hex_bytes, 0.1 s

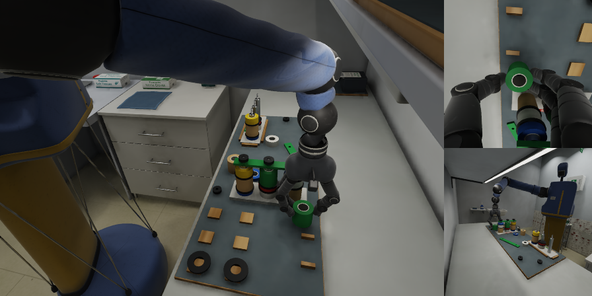R 171 522 470, -1 100 0, -97 0 26, 42, tips 0 -32 176, 15 32 178, -15 32 178. Camera 600, -5 56 83, 100 8 0

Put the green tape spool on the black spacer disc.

7D58EA752800800800D26800800800800800800800800800
